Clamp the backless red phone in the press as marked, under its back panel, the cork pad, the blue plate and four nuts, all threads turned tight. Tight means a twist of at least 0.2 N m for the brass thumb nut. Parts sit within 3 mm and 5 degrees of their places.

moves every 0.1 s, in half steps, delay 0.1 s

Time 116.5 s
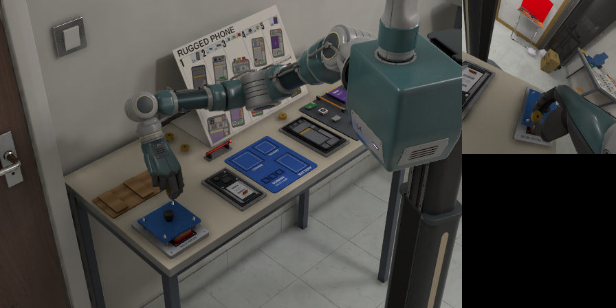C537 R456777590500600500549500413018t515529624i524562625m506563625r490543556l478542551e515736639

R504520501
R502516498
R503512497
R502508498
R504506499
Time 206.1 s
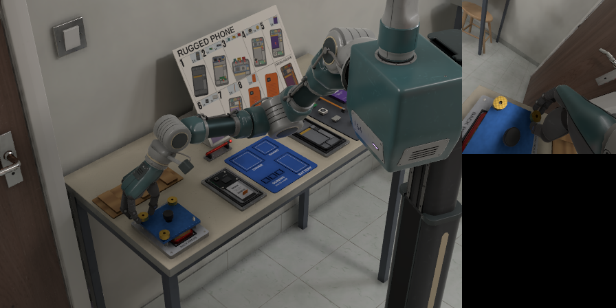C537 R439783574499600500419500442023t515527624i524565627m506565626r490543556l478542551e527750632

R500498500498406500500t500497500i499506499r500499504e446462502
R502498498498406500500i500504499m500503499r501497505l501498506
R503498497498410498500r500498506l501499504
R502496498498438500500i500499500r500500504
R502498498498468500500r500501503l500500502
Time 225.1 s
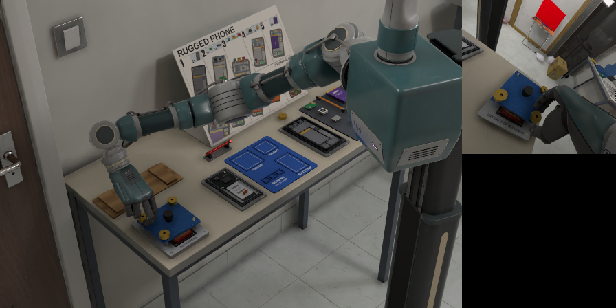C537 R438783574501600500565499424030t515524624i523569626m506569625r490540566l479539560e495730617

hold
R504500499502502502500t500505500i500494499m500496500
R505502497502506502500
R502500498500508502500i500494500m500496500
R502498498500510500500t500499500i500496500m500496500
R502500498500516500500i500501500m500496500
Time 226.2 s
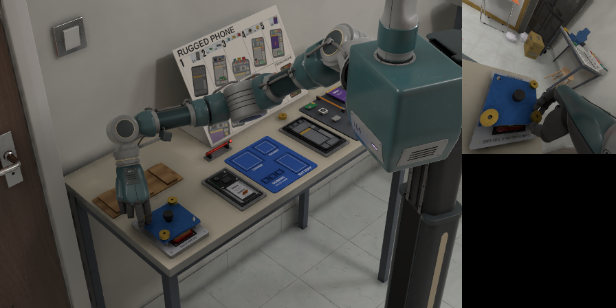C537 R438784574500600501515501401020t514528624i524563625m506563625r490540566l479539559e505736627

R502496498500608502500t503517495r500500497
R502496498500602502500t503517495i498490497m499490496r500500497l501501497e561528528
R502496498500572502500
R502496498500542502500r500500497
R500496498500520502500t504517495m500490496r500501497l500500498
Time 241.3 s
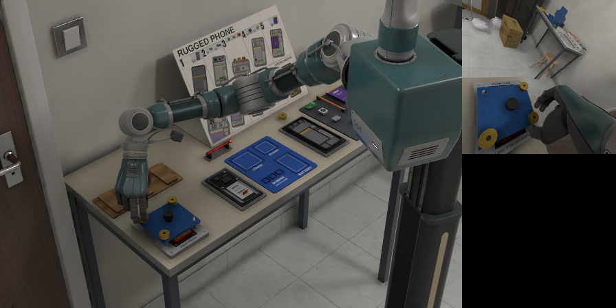C537 R439780574500600500512500401034t515522624i524571625m506572625r490540566l478539559e506735631

R502498498498398500500l501500500
R502496498500426500500
R502496498502460498500
R504498501502482500500
R504500501500492500500
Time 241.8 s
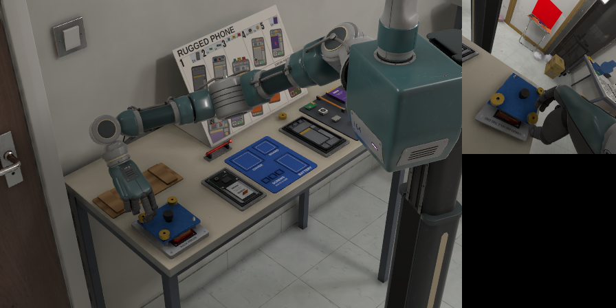C537 R438780574500600499563499422034t515522624i524571625m506572625r490540566l479539559e496729620

hold
hold
hold
Rt500506500i500495500m500495500
Rt500511500i500489500m500489500
Rt500512500i500488500m500488500
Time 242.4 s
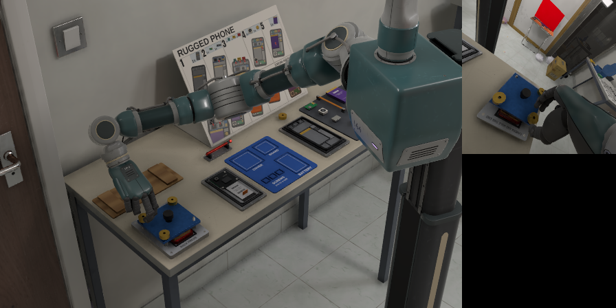C537 R439780574501600499565499424029t515525624i524569625m506569625r490540566l479539559e495729619

Rt500503500i500497500m500498500
Rt500509498i499496499m500496499r500500499l500500499
Rt500501500i500498500m500498500r500501500l500500501
Rt500504498i500497499m500497499l500500501
Rt501514495i499492498m499493497r500501498l500500499
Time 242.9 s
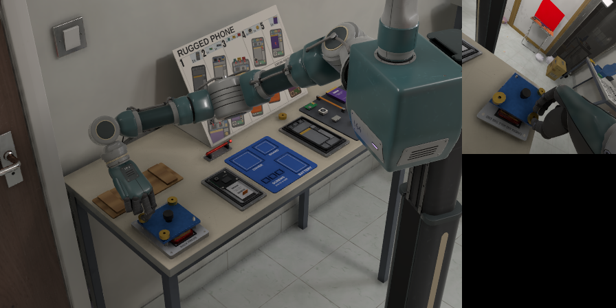C537 R439780574500600499565499424009t515536624i523560625m506560625r490540566l479539559e495729619

Rt499500500i500499500m500499500r500499500l500499500
Rt501509498i499496499m500495499r500500499l500500498
Rt502515494i499492497m500492497r500500497l500500497
Rt500496502i500501501m500501501r500500501l500500501
Rt500496502i500501501m500501501r500500498l500501499
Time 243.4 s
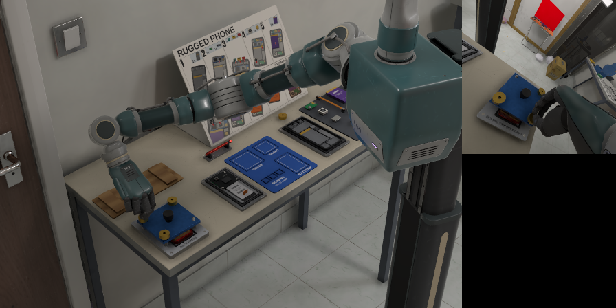C537 R439780574500600499565499424000t516546621i523554624m506553623r490541563l479539557e495729619

R504502501502500500500t499491503i501503501m500504502r500500502l500500502
R503510503r500500502
R501516504m500502501r500500502
R499520506502502502500
R496528507502506500500t500497501i500501501
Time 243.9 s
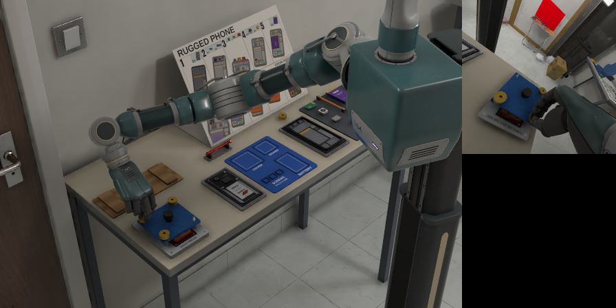C537 R439781575500600499565500424003t515539624i524557625m506557625r490540566l478539559e495729619

R496536509502516500500t499497501m500501501
R495540511502528500500t499496501
R497542512504546501500
R497542512504564499500
R497542512506576499500t501500500
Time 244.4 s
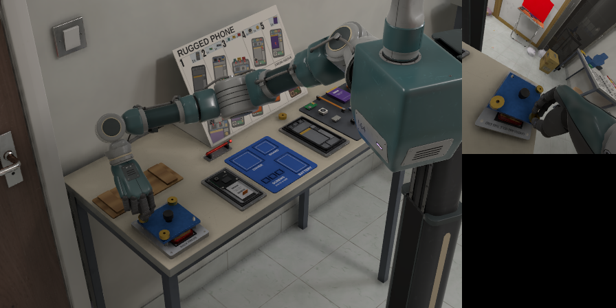C537 R439781575500600498549498413006t514536624i524556625m506559625r490540566l478539559e498731622

R497542512506580501500t501502500m500500501
R497542512506584501500t501506499i500502501m499497500r500500499
R497542514506586499500t501511497i500501500m499494499r500500497l501501498
R499540512507584497500t502514495i499499499m499492498
R501540513507584497500t502511496m499493499r500500497l501501497
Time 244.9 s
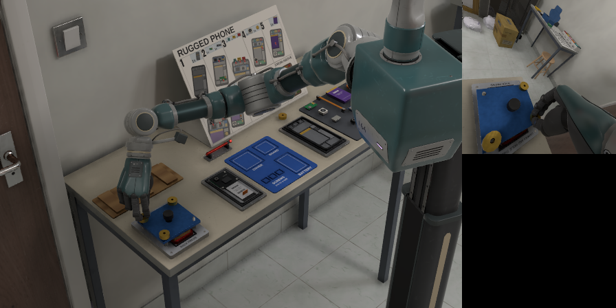C537 R440782575499600497481497402002t514539624i523552623m507561624r490540565l478539559e513738636

R501538513507584497500t503511496m498491499r500500497
R503538513505584497500t505514495i500499500m497489499l500500498
R503536515505584495500t506515494i500498500r500500497l500500498
R503536515505584495500m497488498l500500498
R506534510503576495500t506512495i500500501m499494499r500500497l500501498
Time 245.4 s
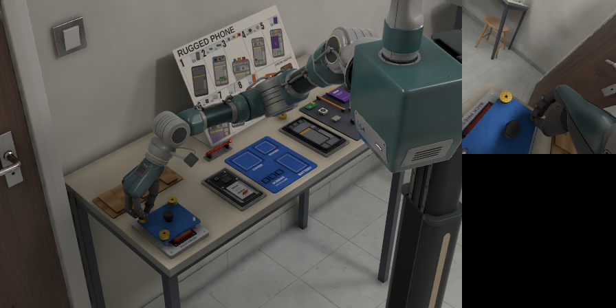C537 R440782574498600498420497440000t510542622i522550622m506558623r491540561l479540555e524743640

R507534508503564495500t507509497i500503501m500496500l500501498
R507534506503544495500t505505499i500504502m500500501r499501498l500501498
Rt506503499i501505502m500501501l500501498
R507532506503506495500t505502500i501506503
Rt505501500m500501502r500501499
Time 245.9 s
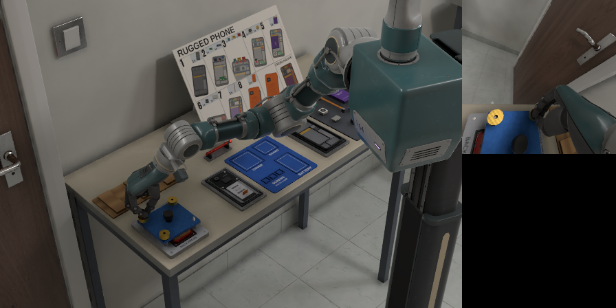C537 R440782575498600499402498482000t510544622i522548621m506555622r490541557l478541552e528751632

Rt505502500
R507522506t505500500i501507503m500502502r500501500
R507504504t505491502i502514504m500508503r500499502l501498502
R510478510t503482503i503520504m500513503r500499506l501498506
R516450520500498498500t502480502i501517503m500514502l501498507
R533444538500496500500t500486501i500513501m500510501
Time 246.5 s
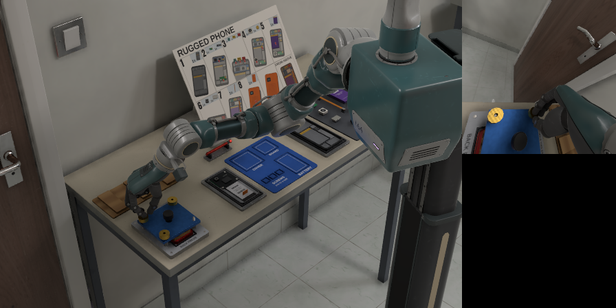C537 R441779577500600500402500482016t515532624i524563625m506565625r490541560l479540555e528749635

R555466566500492500500i499506500r500500502l500499503
R567490585500490500500r500500502l500500502
R568500591500488500500r500500502l500500501
R568504589500488498500r500500502
R567506587500488498500r500500502
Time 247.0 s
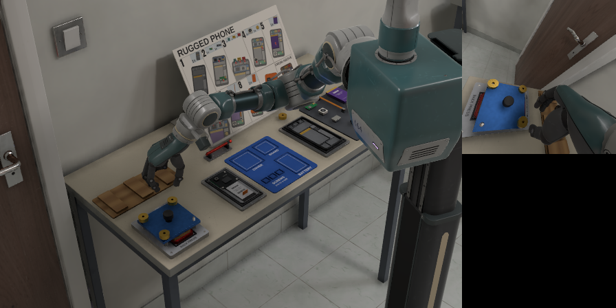C537 R454774594500600500403500475034t515522624i523571625m506572625r490541564l479539559e541741652

R567506587500488500500e598450555
R568510589502488500500
R570512589502490498500
R568512589500490498500
R568512589500490498500e597466505
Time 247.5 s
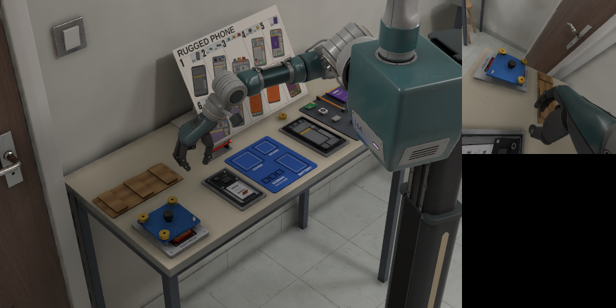C537 R472776617500600500406500465034t515522624i523571625m506572625r490541566l479539559e567728666

R568512591502490498500e596492482
R568512591502488498500e591522461
R566514589500488498500e580540446
R567514587500488498500e562542444
R567512587500488500500e546534451
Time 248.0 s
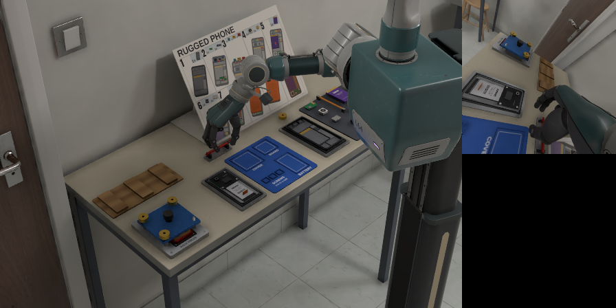C537 R490779642500600500410500456034t515522624i523571625m506572625r490541566l479539559e592728659

R567512587502488500500e535520465
R567512587502488498500e522516474
R565512586500488498500e510514482
R565512586500488498500e505500497
R565512586500488498500
